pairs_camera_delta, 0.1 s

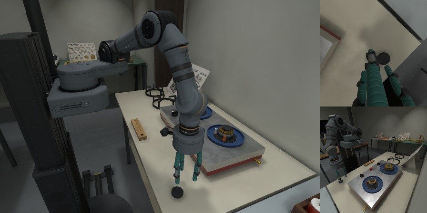R 90 252 649, 0 89 45, 19 44 -88, 60. Base. Camera 588, 1 -89 -45

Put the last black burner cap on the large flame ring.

position x=-19 y=+27 z=-10 rotation rx=-0.3 ry=+0.0 rz=+0.1 | base forward=+0 left=+0 turn_left=+0.0
